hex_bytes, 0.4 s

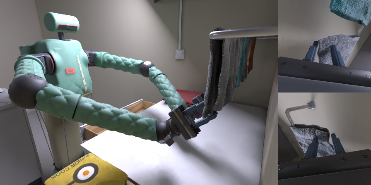R 204 201 447, 59 -64 -49, 50 77 -41, 37. L 335 208 594, 59 -64 -49, -49 -77 41, 37. Base. Camera 1285, -1 29 96, 100 4 0

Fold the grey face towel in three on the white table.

7F6801802800800800BC480A7F8806800800800BA9800800800
